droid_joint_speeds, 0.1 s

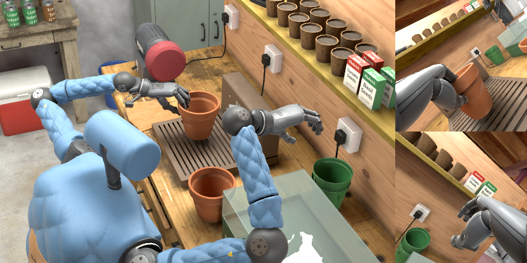R joints 140 39 -71 102 -122 98 -118, 586 -209 387, 57 -8 -82, 80 -15 58, 46, tips 17 15 123, 26 78 125, 6 79 125, -15 79 121. L joints 71 99 -34 131 101 -34 9, 500 308 171, 48 -29 -83, -71 43 -56, 3, tips 17 -36 123, 24 -55 124, 6 -56 124, -14 -68 120. Torso joints 190. Camera -194 -1037 1237, 39 69 -61, 87 -49 0

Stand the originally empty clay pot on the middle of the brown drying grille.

[0.00, 0.00, 0.00, 0.00, 0.00, 0.00, 0.00, 0.51, 0.000, 0.000, 0.000, 0.000, 0.000, 0.000, 0.000, 0.000, 0.000, 0.000, 0.000, 0.000, -0.04, 0.05, -0.09, 0.10, -0.05, 0.15, 0.00, 1.00, 0.000, 0.000, 0.000, 0.000, 0.000, 0.000, 0.000, 0.000, 0.000, 0.000, 0.000, 0.000, 0.000]
